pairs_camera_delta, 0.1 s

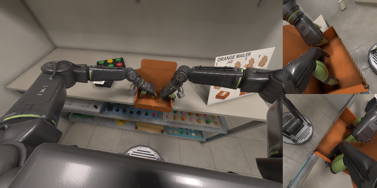R 183 48 614, 43 59 68, -89 15 44, 2, tips 16 32 122, 18 53 120, 7 44 63, -10 42 57, -22 42 52. L 50 27 648, 2 59 80, -100 -4 5, 59, tips 15 6 124, 14 -92 125, 6 -44 73, -10 -41 65, -22 -39 59. Base. Head 8 54. Camera 1413, 0 -59 -80

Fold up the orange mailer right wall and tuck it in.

R: position x=-6 y=-2 z=+1 rotation rx=-0.3 ry=+0.4 rz=-0.6 grip=-2 thumb thumb_x=+3 thumb_y=+23 thumb_z=-9 index index_x=+2 index_y=-10 index_z=-5 middle middle_x=+0 middle_y=+0 middle_z=+0 ring ring_x=+0 ring_y=+0 ring_z=+0 little little_x=+0 little_y=+0 little_z=+0 | L: position x=-3 y=+12 z=+12 rotation rx=-0.3 ry=-0.7 rz=+0.6 grip=-12 thumb thumb_x=+0 thumb_y=-7 thumb_z=+1 index index_x=+0 index_y=-2 index_z=+0 middle middle_x=+0 middle_y=+0 middle_z=-1 ring ring_x=+0 ring_y=+0 ring_z=+0 little little_x=+0 little_y=+0 little_z=+0 | base forward=+0 left=+0 turn_left=+0.0
